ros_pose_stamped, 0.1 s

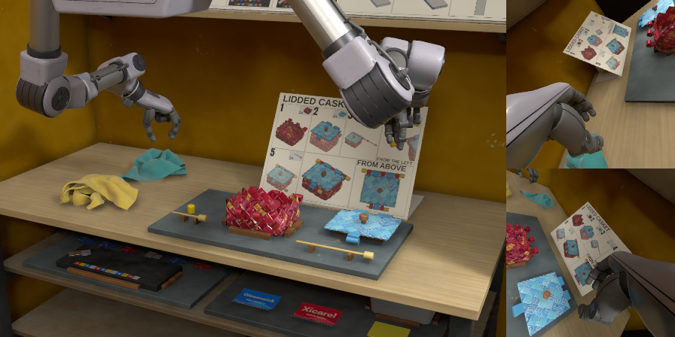R 428 -382 1050, 0 0 -100, 84 53 0, 37, tips 15 21 124, 23 73 126, 5 73 125, -11 40 66, -27 37 60. L 480 285 968, 20 7 -98, -72 69 -10, 36, tips 15 -21 124, 23 -72 126, 5 -71 125, -11 -40 66, -27 -37 60. Base. Camera -1048 -760 1484, 85 42 -32, 45 -89 -1
right_pose: {position: {x: 0.4278, y: -0.3817, z: 1.0500}, orientation: {x: -0.482, y: -0.876, z: 0.002, w: 0.000}}
right_gripper: {position: 0.0366}
right_thumb: {thumb_x: 0.0152, thumb_y: 0.0211, thumb_z: 0.1244}
right_index: {index_x: 0.0228, index_y: 0.0727, index_z: 0.1258}
right_middle: {middle_x: 0.0050, middle_y: 0.0725, middle_z: 0.1254}
right_ring: {ring_x: -0.0113, ring_y: 0.0400, ring_z: 0.0659}
right_little: {little_x: -0.0270, little_y: 0.0374, little_z: 0.0598}
left_pose: {position: {x: 0.4799, y: 0.2846, z: 0.9682}, orientation: {x: -0.393, y: 0.913, z: -0.007, w: 0.108}}
left_gripper: {position: 0.0357}
left_thumb: {thumb_x: 0.0152, thumb_y: -0.0208, thumb_z: 0.1244}
left_index: {index_x: 0.0227, index_y: -0.0717, index_z: 0.1258}
left_middle: {middle_x: 0.0050, middle_y: -0.0713, middle_z: 0.1254}
left_ring: {ring_x: -0.0113, ring_y: -0.0399, ring_z: 0.0664}
left_little: {little_x: -0.0270, little_y: -0.0375, little_z: 0.0598}
base: {forward: 0.0000, left: 0.0000, turn_left: 0.000}

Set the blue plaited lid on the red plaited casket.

right_pose: {position: {x: 0.4255, y: -0.3683, z: 1.0250}, orientation: {x: -0.424, y: -0.906, z: 0.002, w: 0.000}}
right_gripper: {position: 0.0310}
right_thumb: {thumb_x: 0.0152, thumb_y: 0.0241, thumb_z: 0.1244}
right_index: {index_x: 0.0220, index_y: 0.0690, index_z: 0.1258}
right_middle: {middle_x: 0.0050, middle_y: 0.0685, middle_z: 0.1254}
right_ring: {ring_x: -0.0111, ring_y: 0.0403, ring_z: 0.0656}
right_little: {little_x: -0.0267, little_y: 0.0375, little_z: 0.0597}
left_pose: {position: {x: 0.4518, y: 0.2498, z: 0.9564}, orientation: {x: -0.301, y: 0.944, z: -0.012, w: 0.133}}
left_gripper: {position: 0.0283}
left_thumb: {thumb_x: 0.0152, thumb_y: -0.0238, thumb_z: 0.1244}
left_index: {index_x: 0.0223, index_y: -0.0684, index_z: 0.1258}
left_middle: {middle_x: 0.0050, middle_y: -0.0673, middle_z: 0.1254}
left_ring: {ring_x: -0.0111, ring_y: -0.0399, ring_z: 0.0663}
left_little: {little_x: -0.0267, little_y: -0.0375, little_z: 0.0597}
